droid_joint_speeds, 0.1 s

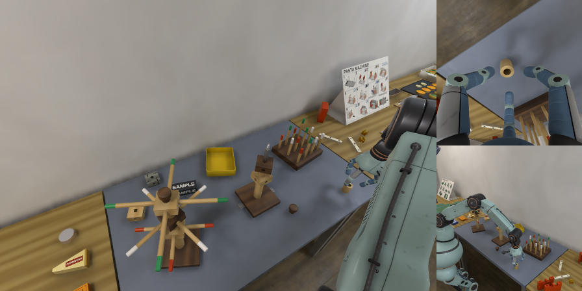R joints 68 51 74 19 55 -111, 240 -553 75, 12 8 -99, 84 52 14, 57, tips 0 -37 147, 32 19 147, -31 18 147. Torso joints 273. Base. Head -29 42. Camera 46 170 730, 65 -35 -67, -48 -88 0

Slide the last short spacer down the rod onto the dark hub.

[0.00, 0.07, -0.02, 0.01, -0.04, -0.02, 0.66, 0.000, 0.026, 0.000, -0.021, -0.016, 0.000, 0.027, -0.015, 0.000, 0.000, 0.000, 0.000, 0.00, 0.00, 0.00]
